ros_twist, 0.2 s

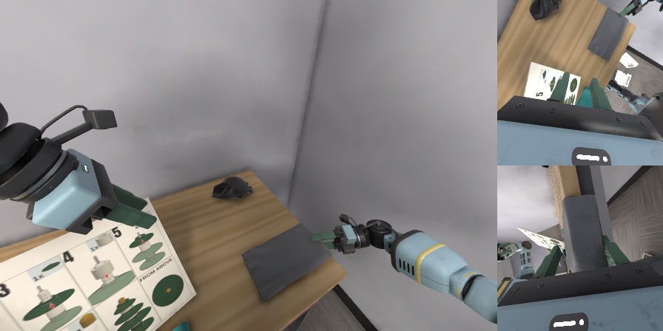R 498 -280 792, 11 95 -28, 13 -30 -95, 75. L 396 154 1130, 29 -37 -88, -79 -61 0, 39. Base. Head -6 34. Camera 190 -9 1356, 82 -8 -57, -10 -100 0

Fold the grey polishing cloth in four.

right_twist: {linear: {x: 0.005, y: -0.018, z: 0.004}, angular: {x: 0.00, y: 0.00, z: 0.00}}
right_gripper: {position: 0.075}
left_twist: {linear: {x: 0.000, y: 0.000, z: 0.000}, angular: {x: 0.00, y: 0.00, z: 0.00}}
left_gripper: {position: 0.039}
cmd_vel: {linear: {x: 0.000, y: 0.000}, angular: {z: 0.00}}
head: {pan: 0.00, tilt: 0.00}
